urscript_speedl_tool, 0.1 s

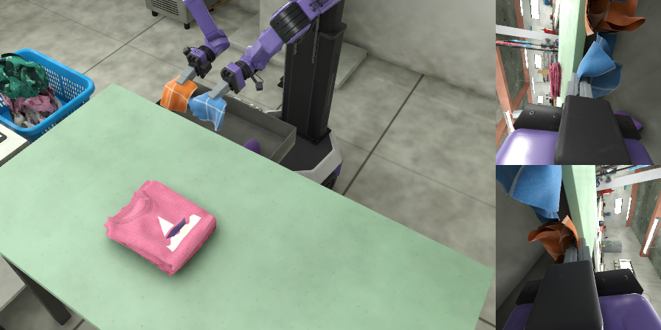R -232 1017 1242, -56 25 -79, -14 -97 -20, 6. L -119 1018 1170, -69 26 -68, 18 97 18, 6. Base. Camera 1835, 0 76 65, 100 0 0

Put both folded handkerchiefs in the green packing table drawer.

speedl(in_tool([0.005, -0.028, 0.000, 0.19, 0.00, -0.02]), a=5) # right
rq_move(244) # right
speedl(in_tool([-0.010, 0.025, -0.001, -0.23, -0.02, 0.06]), a=5) # left
rq_move(242) # left
set_base([0.000, 0.000, 0.00])
